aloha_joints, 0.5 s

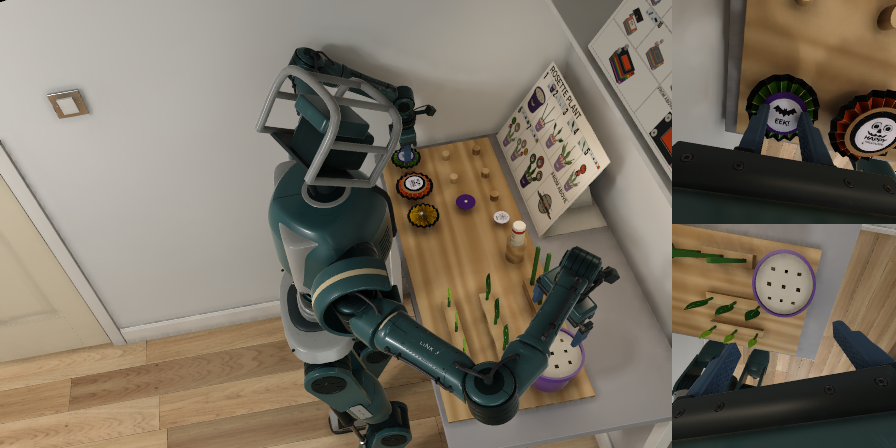R joints 103 56 -95 102 104 -92 24, 448 -257 301, -5 10 -99, 36 -92 -11, 110. L joints 78 95 -111 101 84 -57 7, 297 528 70, 1 0 -100, -1 -100 0, 34. Torso joints 469. Base. Camera 5 -1004 1609, 2 65 -76, 98 -15 -10
[1.364, 1.657, -1.931, 1.756, 1.470, -1.000, 0.115, 0.31, 1.794, 0.986, -1.658, 1.774, 1.818, -1.602, 0.419, 1.00, 0.469, 0.000, 0.000, 0.000]

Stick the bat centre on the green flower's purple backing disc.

[1.376, 1.661, -1.896, 1.793, 1.460, -1.050, 0.149, 0.31, 1.793, 0.984, -1.659, 1.773, 1.818, -1.603, 0.419, 1.00, 0.469, 0.000, 0.000, 0.000]
